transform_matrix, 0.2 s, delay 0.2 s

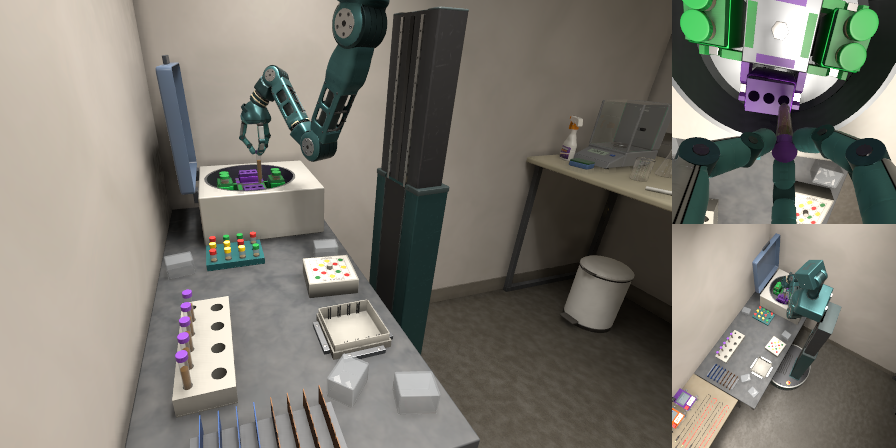R 273 -342 305, 0 0 -100, -91 42 0, 15, tips 0 -16 152, 15 8 152, -13 7 152. Base. Camera 526 893 610, -37 -83 -42, -92 40 3
matrix: -0.425 -0.905 0.002 0.273 -0.905 0.425 -0.001 -0.342 0.000 -0.002 -1.000 0.305; gripper: 0.015; thumb: 0.000 -0.016 0.152; index: 0.015 0.008 0.152; middle: -0.013 0.007 0.152
base: 0.000 0.000 0.000

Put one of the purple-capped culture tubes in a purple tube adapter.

matrix: -0.425 -0.905 0.002 0.274 -0.905 0.425 -0.018 -0.341 0.015 -0.009 -1.000 0.296; gripper: 0.001; thumb: 0.000 -0.009 0.149; index: 0.005 0.003 0.147; middle: -0.003 0.002 0.147
